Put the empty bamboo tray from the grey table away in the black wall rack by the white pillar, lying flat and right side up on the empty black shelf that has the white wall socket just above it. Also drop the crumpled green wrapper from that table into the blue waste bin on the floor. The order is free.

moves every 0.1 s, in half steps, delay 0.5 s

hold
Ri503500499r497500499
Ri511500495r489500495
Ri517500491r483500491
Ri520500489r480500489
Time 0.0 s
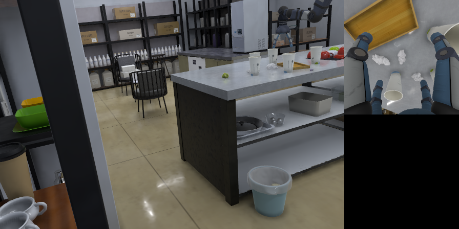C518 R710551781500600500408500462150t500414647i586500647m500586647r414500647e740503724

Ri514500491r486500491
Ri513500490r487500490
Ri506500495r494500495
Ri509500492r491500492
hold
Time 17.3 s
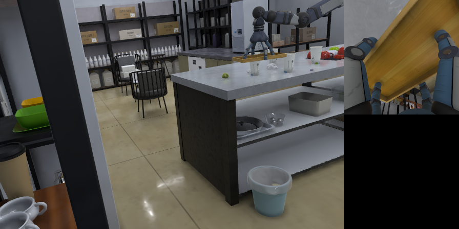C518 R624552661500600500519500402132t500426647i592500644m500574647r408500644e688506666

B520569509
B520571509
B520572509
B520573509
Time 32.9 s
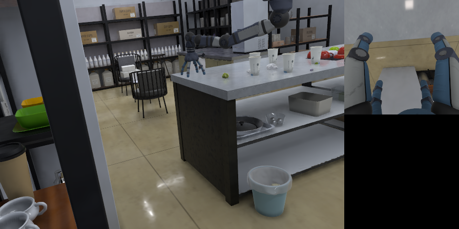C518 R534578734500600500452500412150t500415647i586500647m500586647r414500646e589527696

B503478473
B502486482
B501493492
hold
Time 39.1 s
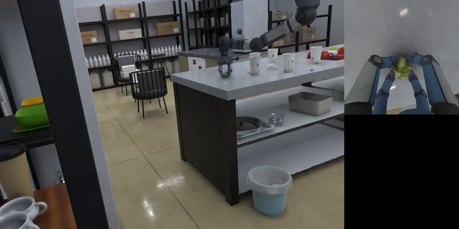C518 R591592750500600500425500434022t500482647i521500647m500520647r480500647e635537700

Rt500499500i500500501m500499500r500500501
Rt500503499i495500498m500494497r505500497
Rt500508496i490500494m500489494r511500494
R500498500502500501500t500506498i492500496m500492496r508500496
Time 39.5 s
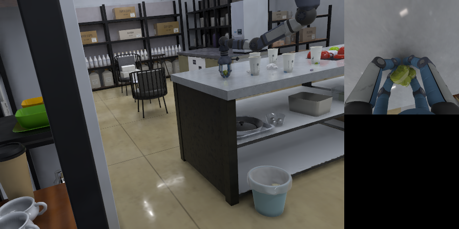C518 R591592750500600500425500434011t500487646i514500646m500514646r486500646e635537700

R500494500503500504500t500503498i494500497m500494497r506500497
R501490498506500505500t500502499i496500498m500496498r504500498
R501482498511500510500i497500499m500497499r503500499
R503474499516500514500t500501500i498500499m500498499r502500499
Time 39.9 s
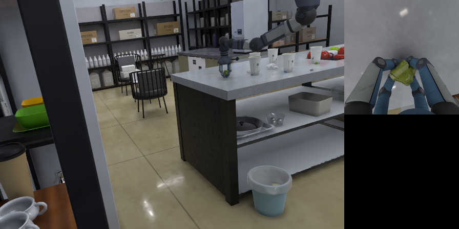C518 R591592750500600500425500434005t500489645i511500645m500510645r490500645e635537700

R504468497519500516500
R504464497520500518500t500501500i499500499m500498499r502500499
R502458496518500517500t500501500i499500500m500499500r501500500
R501454498516500514500t500501500i500501500
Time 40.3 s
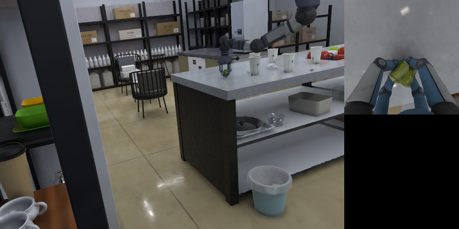C518 R591591750498600502425500434002t500491645i509500644m500509644r491500644e636540699

R500454500513500510500t500500501m500500501r500500501
R500460500510500507500
R500476500505500504500i500500501
hold
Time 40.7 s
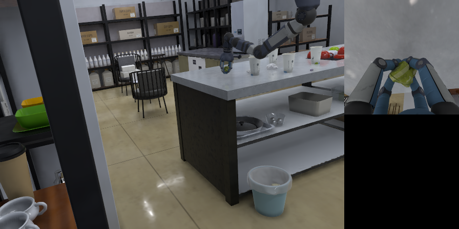C518 R591584750486598515425500434003t500490645i510500645m500509645r490500645e640550694

R500498500
hold
hold
B495496500
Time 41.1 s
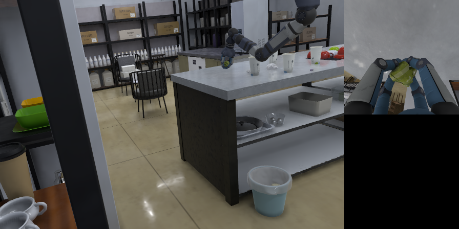C518 R591575750478594525425500434005t500489646i511500645m500510646r489500646e641553693

B487488500
B477477500
B468468500
B461462500
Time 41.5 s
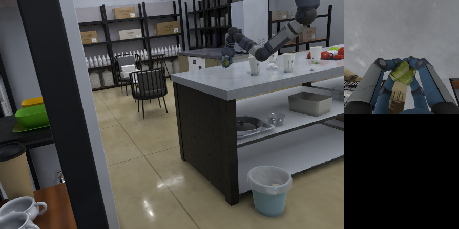C518 R591573750477594526425500434005t500489647i511500646m500510646r489500646e641553693

B456459501
B455457501
B457458500
B461462500
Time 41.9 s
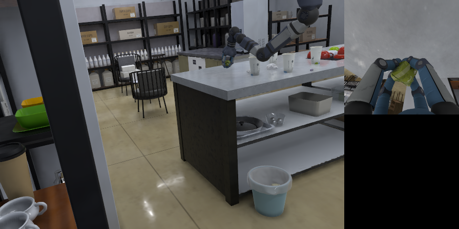C518 R593573744477594525425500434005t500489647i511500646m500510646r489500646e643553686

B466468500
B474475500
B484484500
hold
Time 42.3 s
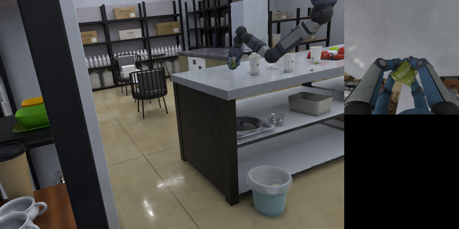C518 R598573719477594525425500434005t500489647i511500646m500510646r489500646e649553662

hold
B500500500
hold
hold
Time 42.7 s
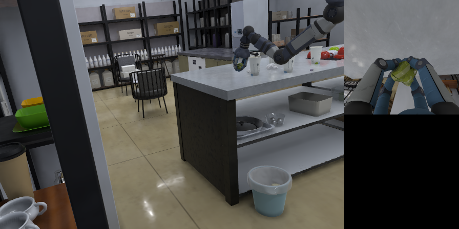C518 R604574699477594525425500434005t500489647i511500646m500510646r489500646e654553642

R505500494505500504500
R512500484509500509500
R522504466514500513500
R529502456517500515500
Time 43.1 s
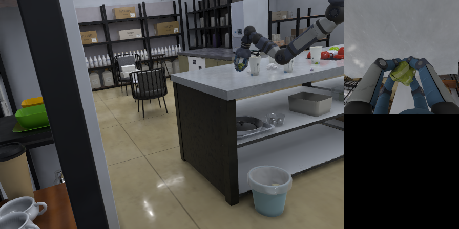C518 R604573697477594526425500434005t500489647i511500646m500510646r489500646e655553640

R541502440520500518500
R552502423521500521500
R560504411517500519500
R560506409513498515500t500499500i501500500m500501500r499500500
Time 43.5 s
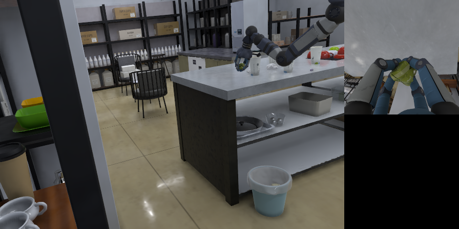C518 R605573695474592528425500434005t500489647i511500646m500510646r489500646e657556637

R559516413507498510500t500498500m500502500r498500500
R555532415
R548554425493500497500i501500500
R540574439486500491500
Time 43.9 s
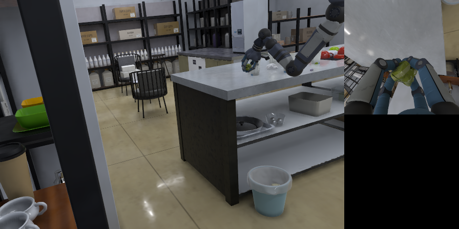C518 R614573683462583541425499434005t500489647i511500646m500510646r489500646e667571624

R530588455483498485500
R524596463480498482500
R517602473480500482500
R515604478482500483500
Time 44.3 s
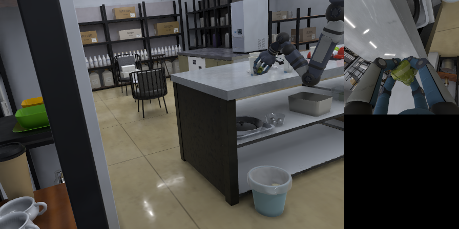C518 R626576664456577546426497433008t500488647i512500646m500512646r488500646e682582607

R512606484484500486500
R509606486487500490500
R509606486492500494500
R509606486
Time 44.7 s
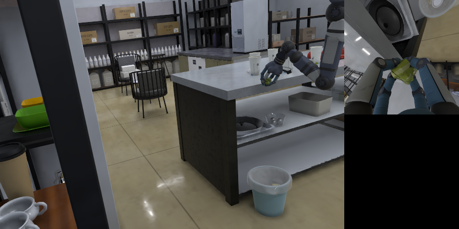C518 R634594653463586536426497433009t500487647i513500646m500512646r488500646e693585595

R510608487
R510606487
R508606488
R508606488
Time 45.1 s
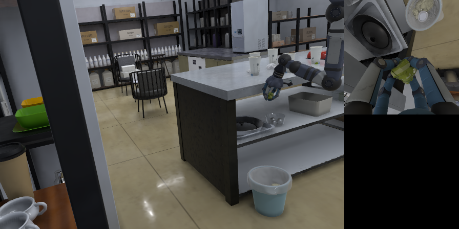C518 R636618649473593526425497434009t500487647i513500646m500512646r488500646e698585590

R508606488
R509606486
R508604488
R508600488
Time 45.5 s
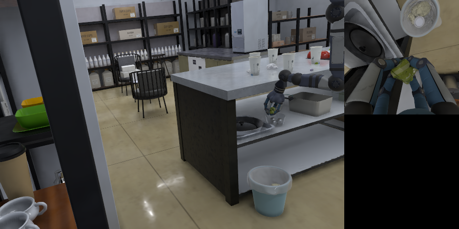C518 R638641646474593524425497434009t500487647i513500646m500512646r488500646e703585585

R507590490
R506582492
R505570494
R503560493
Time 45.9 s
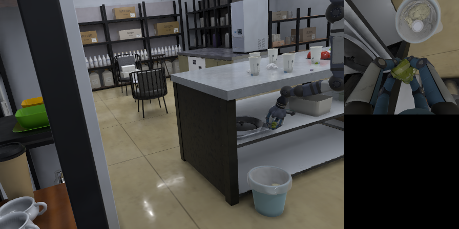C518 R640664643474593524425496434009t500487647i513500646m500512646r488500646e704585585

R503552493
R503542495
R501524498
hold
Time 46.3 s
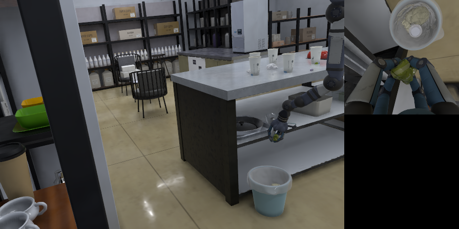C518 R642684641474593525425496434009t500487647i513500646m500512646r488500646e698585590

hold
R500500500
hold
hold
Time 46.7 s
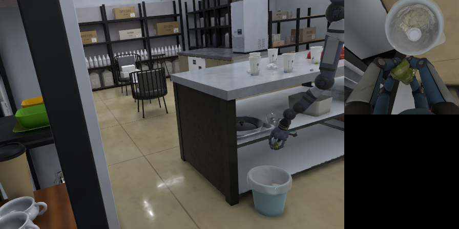C518 R643696640473593525425496434009t500487647i513500646m500512646r488500646e691585597

hold
R500504500e499504502
R500514500e499514502
R500526500e502528501
R500540500e498538504
R500550500e490540511
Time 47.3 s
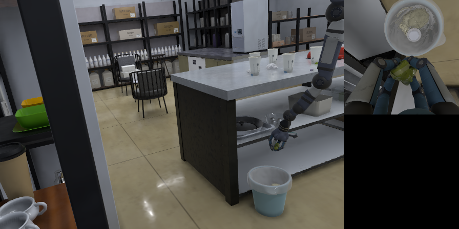C518 R643697640474593525425496434009t500487647i513500646m500512646r488500646e689584598

R500552500e486540516
R500548500e491538509
R500542500e499542502
R500542500e503542499
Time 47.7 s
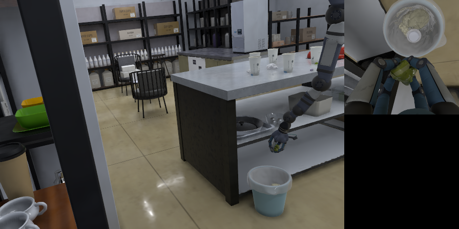C518 R643701640474593525425496434009t500487647i513500646m500512646r488500646e689587598

R501542498e503544499
R500542500e503542499
R500542500e501542503
R500540500e502542501
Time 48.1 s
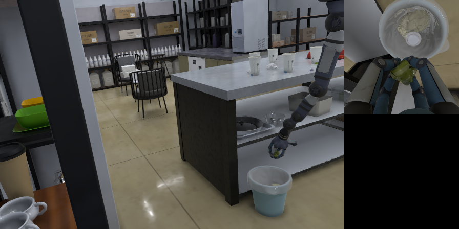C518 R643711640473593525425496434009t500487647i513500646m500512646r488500646e686595600

R500540500e503542499
R503542499e502542501
R500542500e502542501
R499534502e513546491
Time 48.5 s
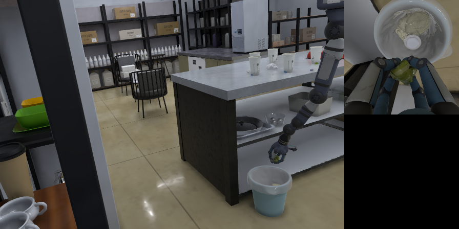C518 R643720640474593525425496434009t500487647i513500646m500512646r488500646e687605600

R500520500e521540483
R501508498e513520491
hold
R496500503499500502500
